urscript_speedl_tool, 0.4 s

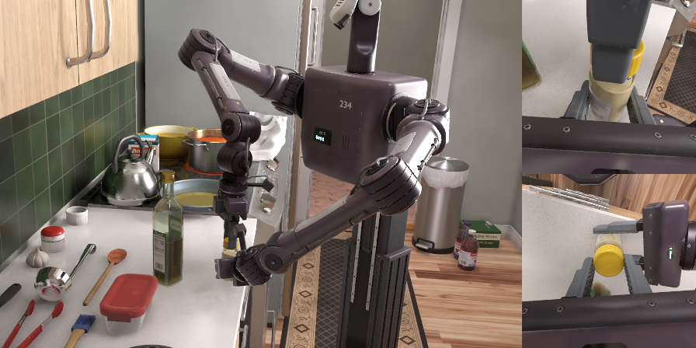R -46 595 1352, -2 100 0, 28 1 -96, 38. L -48 673 1360, -31 43 85, 94 1 34, 42. Camera 718, 2 30 95, 100 -5 0

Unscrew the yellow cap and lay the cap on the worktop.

speedl(in_tool([0.000, 0.001, -0.002, -0.01, -0.01, -2.00]), a=5) # right
rq_move(254) # right
speedl(in_tool([0.000, 0.000, 0.000, 0.00, 0.00, 0.00]), a=5) # left
rq_move(179) # left
